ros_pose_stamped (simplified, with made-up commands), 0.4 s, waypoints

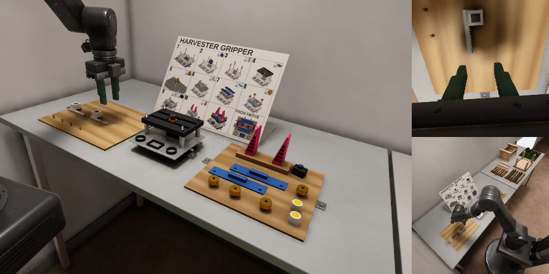R 549 39 90, 0 -1 -100, 98 -20 0, 40. Base. Camera -116 -477 399, 85 24 -47, 31 -95 7
pose: {position: {x: 0.5487, y: 0.0392, z: 0.0895}, orientation: {x: 0.774, y: 0.633, z: -0.004, w: 0.002}}
gripper: {position: 0.0398}
base: {forward: 0.0000, left: 0.0000, turn_left: 0.000}

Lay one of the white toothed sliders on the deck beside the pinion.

pose: {position: {x: 0.5598, y: 0.1017, z: 0.0555}, orientation: {x: 0.775, y: 0.632, z: -0.003, w: 0.001}}
base: {forward: 0.0004, left: 0.0003, turn_left: -0.001}
